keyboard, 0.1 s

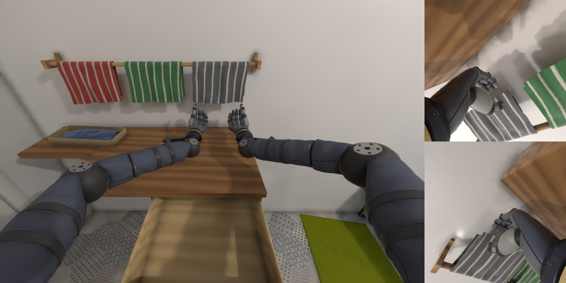R 127 266 676, -6 -70 71, -6 71 70, 35, tips 15 22 124, 21 72 126, 4 72 126, -12 73 121, -28 75 109. L -74 269 682, 7 -71 71, -6 -71 -70, 36, tips 15 -21 124, 21 -72 126, 4 -72 125, -12 -73 122, -27 -75 109. Base. Head 0 33. Camera 1218, 0 54 84, 100 0 0

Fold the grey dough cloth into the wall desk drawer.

R> r4 w3 i1 L> r4 w2 l1
